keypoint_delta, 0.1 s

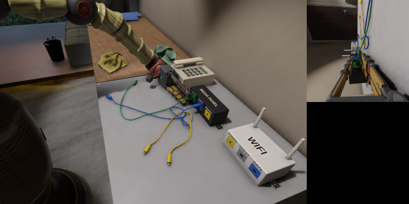R 135 427 568, 48 9 -87, -8 99 6, 28. Camera 1175, 1 63 78, 100 -1 0

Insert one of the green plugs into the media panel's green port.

R492491517503512501502502502
